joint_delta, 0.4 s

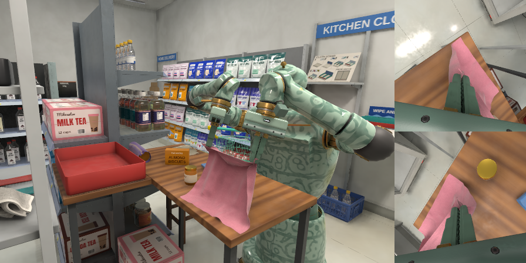R joints 135 16 -86 87 -129 121 79, 607 -43 172, 33 -4 -94, -72 -66 -22, 2. L joints 119 31 -64 92 133 -138 -33, 635 158 173, 33 -3 -94, 57 -79 23, 2. Torso joints 107. Base. Camera 1176 509 374, -67 -72 -20, -74 68 2

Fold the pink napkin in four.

R488510519569528531547501 L530547449579587508557499 B500500500
